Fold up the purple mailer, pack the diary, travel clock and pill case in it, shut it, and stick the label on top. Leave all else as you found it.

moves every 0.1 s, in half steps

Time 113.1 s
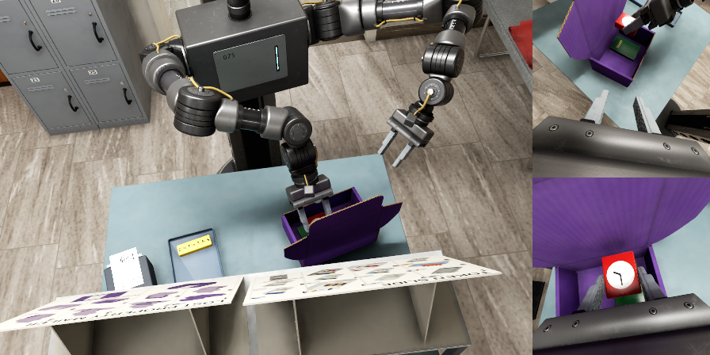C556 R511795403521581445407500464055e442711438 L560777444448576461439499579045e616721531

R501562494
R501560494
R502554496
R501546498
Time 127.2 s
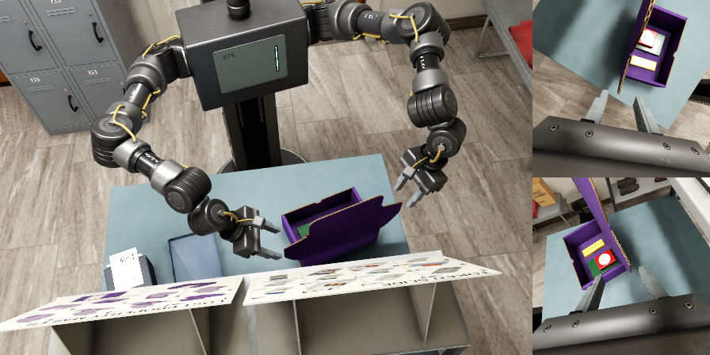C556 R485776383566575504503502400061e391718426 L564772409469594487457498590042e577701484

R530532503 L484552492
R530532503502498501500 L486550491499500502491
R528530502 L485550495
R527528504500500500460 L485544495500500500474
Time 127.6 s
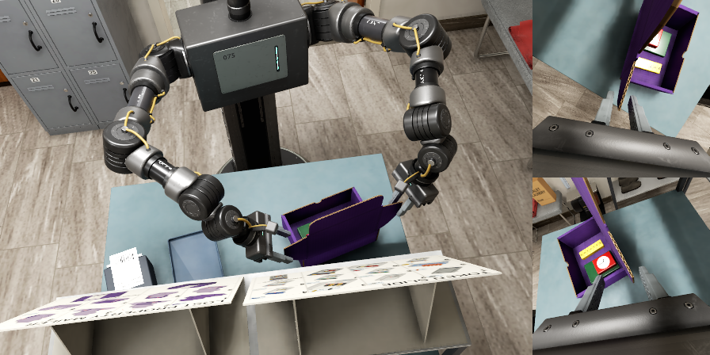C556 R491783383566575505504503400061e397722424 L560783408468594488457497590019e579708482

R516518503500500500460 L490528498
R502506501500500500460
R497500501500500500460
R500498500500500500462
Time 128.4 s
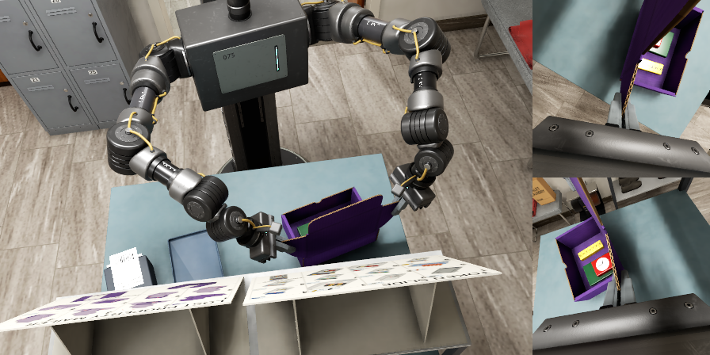C556 R493784384566575505504503400002e399723424 L560785407469594488457497590002e579710481

R499502506500522500500 L496502509500476500500
R500502513498540499500 L490502515499454497500
R500502518498546499500e465496503 L486502520496444498500
R502502519498548499500 L484502519498442499500
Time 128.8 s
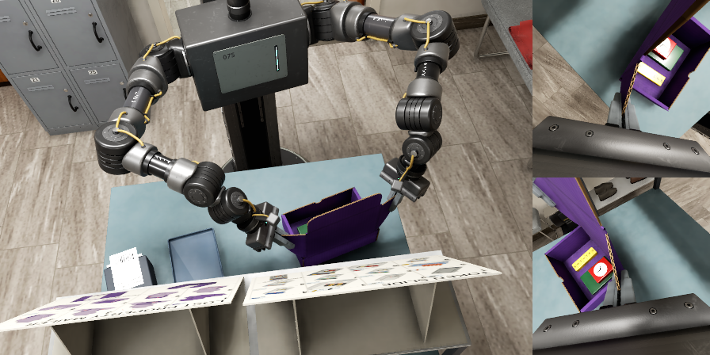C556 R493784387565575484476501403002e392723424 L557785411476594476429500571002e587710487

R505502518498548499500 L484504515498442499500
R507502514498548499500 L483504512498442499500
R511502510500546500500 L483504507498442499500
R514502504500546500500 L484504501498442499500
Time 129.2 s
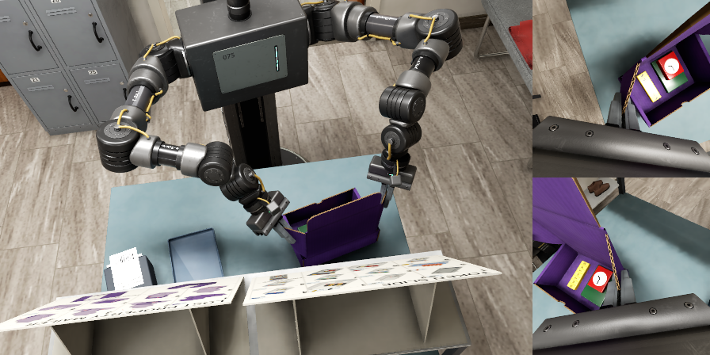C556 R494784389555573461443499418002e394721424 L553785413489594467406501534002e590711490

R514502502498548499500 L483504494498442499500e475490479
R517502501498548499500 L485504490498442499500
R518502500498548499500 L484504488498442499500
R519502498498546499500 L485504486496442498500
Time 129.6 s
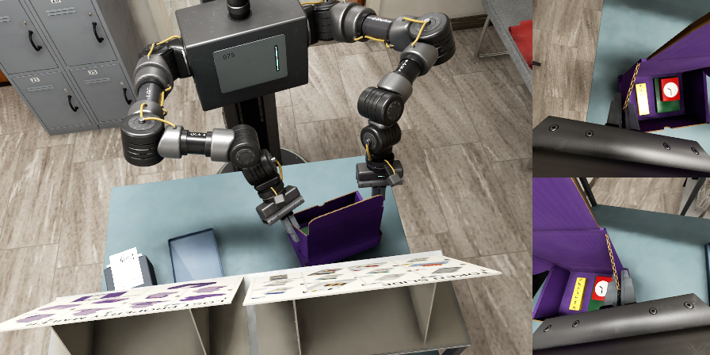C556 R497785390539572442417499444002e409718425 L550785411504593463400501491002e584710485

R521504492499546497500 L485504480496442500500
R520504490497544496500 L487506476494446499500e438482464
R514508489487528494500 L493510481485468495500e460482481
R506514492477510491500 L500516491477490489500e495498497
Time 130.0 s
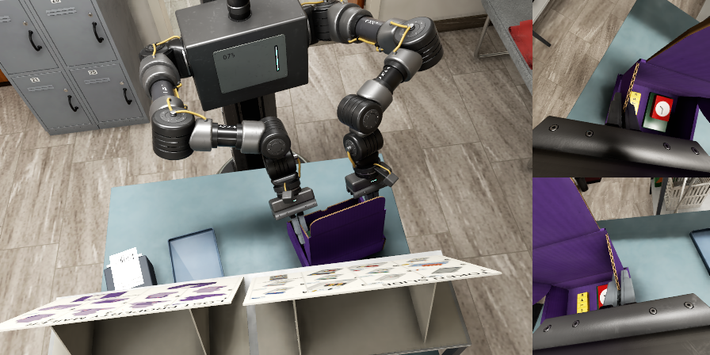C556 R501785388526565428406501467002e427718429 L547786407517589457408499461002e575707479

R502518496469500490500 L503520495469500485500e508508502
R501522498464498487500 L504524495464502483500
R502524496462496486500e517534497 L506526496462504482500e506528492
R502526492464494487500e517538497 L507526494465506481500e505540485
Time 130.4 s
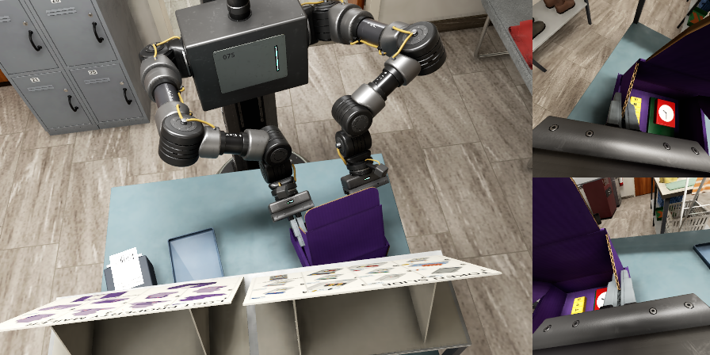C556 R501789387533540414406500465002e430724428 L548791407525571434407499464002e577711479

R501526489468494489500e511538496 L506524492469506481500
R501524489470494493500e515530501 L507522490473506483500
R500520491476494495500e515520501 L504518491478504485500
R498516495482496496500 L503514493485504490523
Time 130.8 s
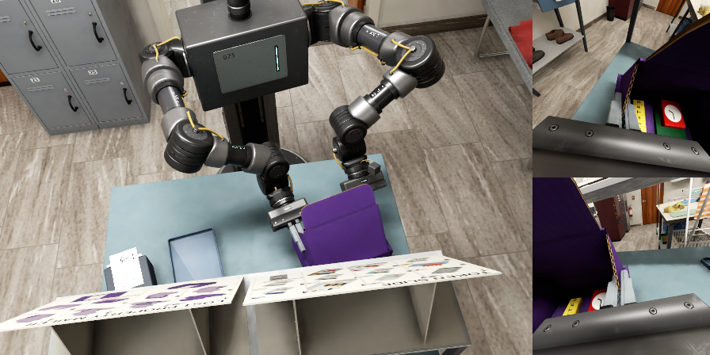C556 R501793385538518409408497461002e433731428 L549795405529554420405503468002e577719476

L502508496492502494500
R500506500498498499500 L503502499
hold
hold
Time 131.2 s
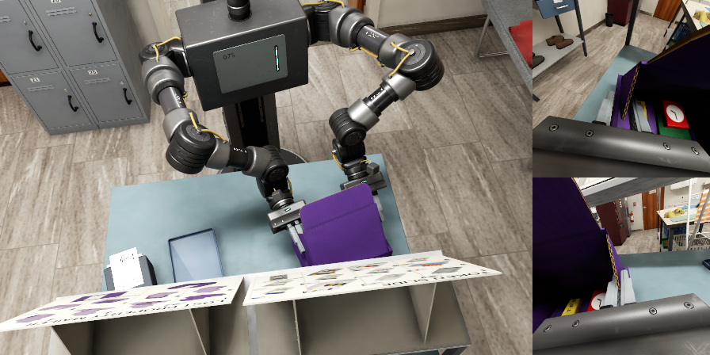C556 R501794385539515409408497460002e434732428 L549796405529551419405504468025e577721475

hold
L499498502502500501500
L492486521510500502500
L484472543519498507500
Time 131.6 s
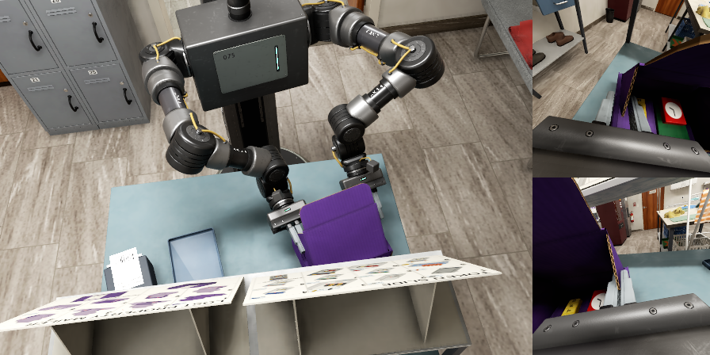C556 R501794385539514409408497460002e434732428 L548794408528556422405504468025e577719476

L478466551523498509500
L477466553523500509500e490432522
L480466552524500509500e486422529
L480464550524498509500e492432531
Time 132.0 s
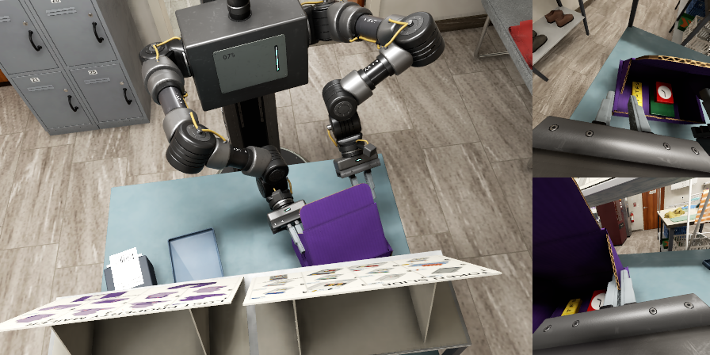C556 R501794385539514409408497460002e434732428 L544786420524570433405503469025e575705480

L485456537515492510500e493446528
L490446522507484514497e484442528
L487432509505468522500e473432529
L480420499504456529500e457422535
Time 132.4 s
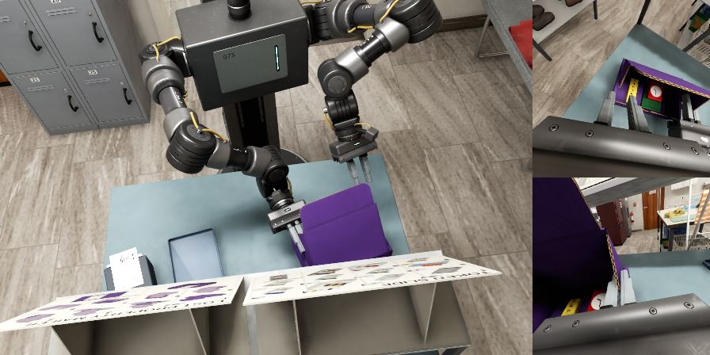C556 R501794385539514409408497460002e434732428 L541773424525577441412492452022e571692487

L475420488504450533496e454436527
L472424475505446536491e460458514
L471438464504446537500e453470502
L470450457505446536496e445476494
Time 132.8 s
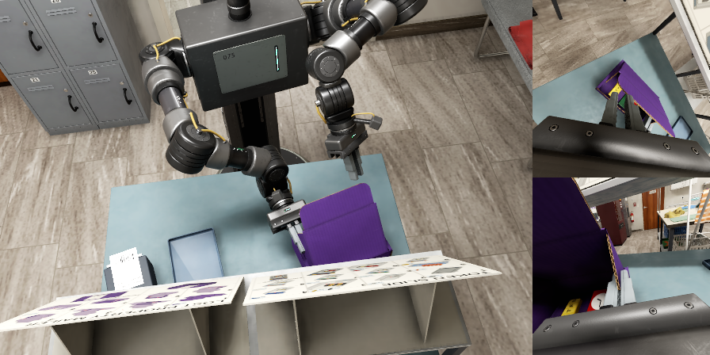C556 R501794385539514409408497460002e434732428 L535758418524585454443474422008e561681490

L468458451505446536500e448492480
L469470450505448536500e456510468
L471488449502448537500e461524461
L473502450502446537492e461528461
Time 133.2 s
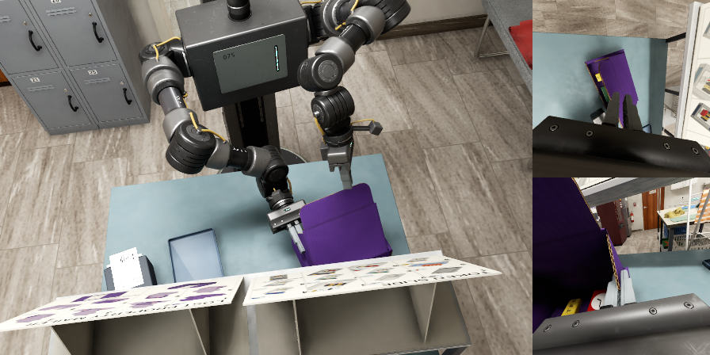C556 R501794385539514409408497460002e434732428 L528753408516593466486467406002e551682484

L477516456505446536500e470534461
L480530462503448535500e487542463
L486544473503454530500
L492550485502466523500
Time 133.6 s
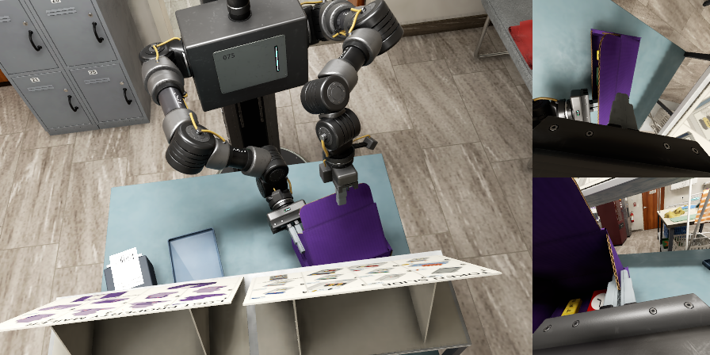C556 R501794385539514409408497460002e434732428 L524760401504596473529473408000e547691476

L496534494500480513500
L499512497
hold
hold
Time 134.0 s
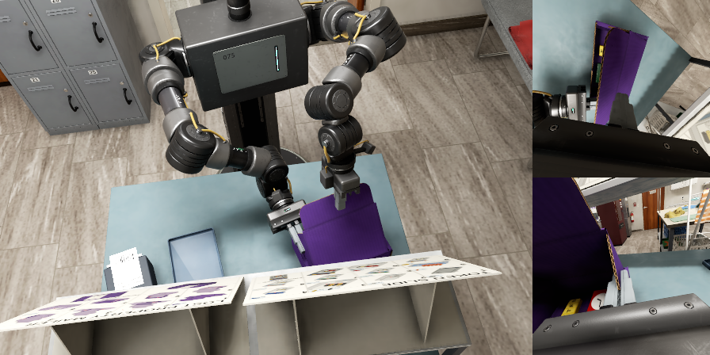C556 R501794385539514409408497460002e434732428 L523763400502596473535474410000e549694474

L496506514505500503510
L492514525509498504527e505496503
L493522519507498503500e506500501
L498526508504500502540
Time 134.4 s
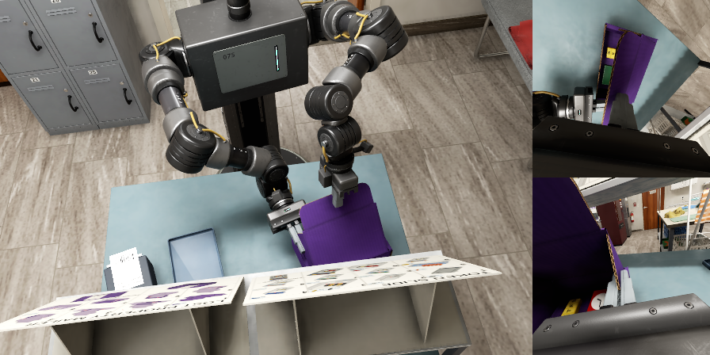C556 R501794385539514409408497460002e434732428 L522766404500597477537479409000e550694475

L500530500502500501540
L503536495500500500540
L504540491500500500540
L506542487501500498540
